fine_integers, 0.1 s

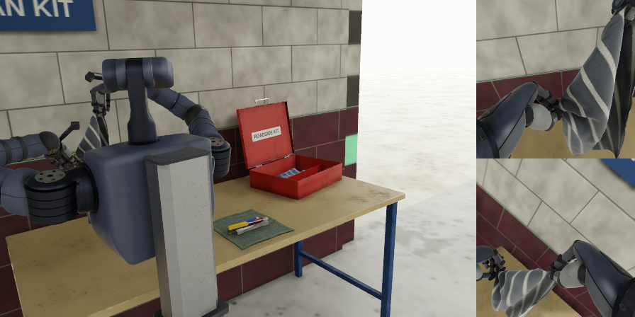R 598 -97 518, 29 8 -95, 95 11 30, 0, tips 16 40 125, 22 49 125, 8 48 126, -13 47 121, -28 49 109. L 608 13 351, 28 -55 -79, -95 -7 -30, 0, tips 17 -45 122, 21 -59 126, 4 -56 124, -12 -52 122, -28 -54 109. Base. Camera -832 430 697, 74 -62 -25, -65 -76 -4
59810,-9677,51811,19564,22124,3788,0,1583,3987,12493,2161,4868,12513,775,4786,12586,-1272,4680,12144,-2762,4862,10945,60836,1328,35137,19544,-20056,9267,0,1680,-4461,12209,2073,-5887,12569,422,-5614,12444,-1234,-5161,12203,-2755,-5379,10930,0,0,0

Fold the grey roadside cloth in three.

59691,-9349,51893,19560,22120,3781,0,1907,7326,10835,1923,3119,11660,530,3874,12072,-1273,4682,12146,-2755,4905,10944,60801,1617,35211,19551,-20050,9266,0,1886,-6672,11081,1984,-4080,11844,460,-4906,12112,-1235,-5163,12206,-2757,-5380,10932,-22,0,-1
